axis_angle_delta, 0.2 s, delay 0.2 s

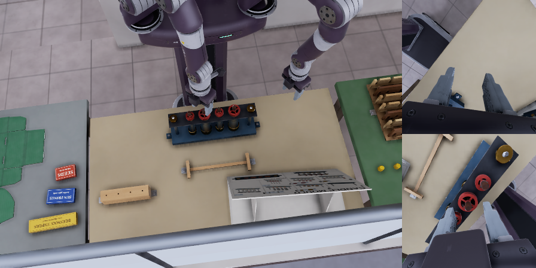R 309 -35 1017, 2 -2 -100, -70 -71 0, 49. L 248 315 929, 0 0 -100, 86 51 0, 50. Base. Camera 921 -52 2162, -41 0 -91, 12 99 -5

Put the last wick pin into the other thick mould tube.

right position: 2.0 -4.9 5.4; rotation: 0.41 0.90 -0.16 2.0; gripper: 5.0
left position: 0.0 0.0 0.0
base: 0.0 0.0 0.0
